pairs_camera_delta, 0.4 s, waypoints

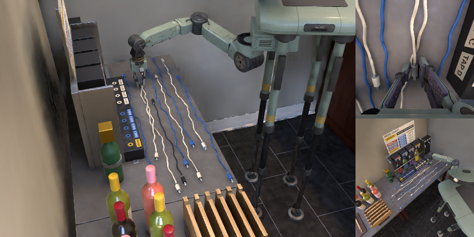R -204 -195 2055, 1 75 66, -95 21 -23, 21. Base. Camera 1924, -3 -78 -62

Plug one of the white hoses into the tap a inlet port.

position x=+0 y=+1 z=+1 rotation rx=-0.3 ry=+0.3 rz=-0.3 grip=-21 | base forward=+0 left=+0 turn_left=+0.0
